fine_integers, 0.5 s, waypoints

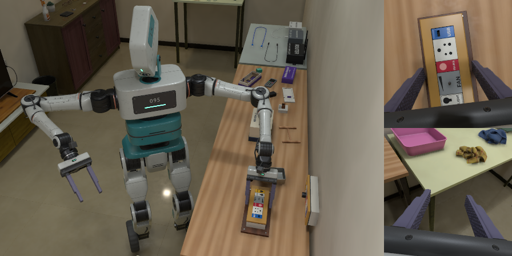R 476 -348 234, 79 29 -54, 35 -94 0, 70. L 574 361 58, 29 -16 -94, -49 -87 0, 95. Base. Camera 1629 -242 1339, -78 22 -59, 28 96 -2
47577,-34800,23444,-25785,-4642,-14077,6991,57391,36096,5791,29151,-7649,4939,9507,0,0,0

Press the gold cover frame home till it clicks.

47578,-34798,23443,-25785,-4643,-14077,6991,57938,35790,7693,29153,-7643,4935,9489,-3,0,2
